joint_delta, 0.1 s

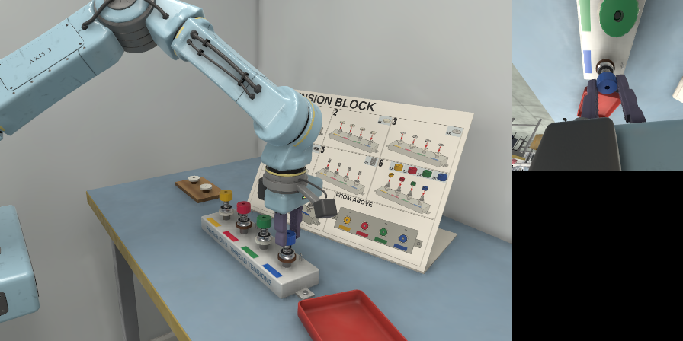R joints 4 54 -50 90 27 69 169, 535 -310 90, -1 0 -100, 97 25 -1, 25. Torso joints 518. Camera 161 -805 427, 51 79 -34, 84 -54 0

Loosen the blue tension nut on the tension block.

R503501503497499498404475 T501
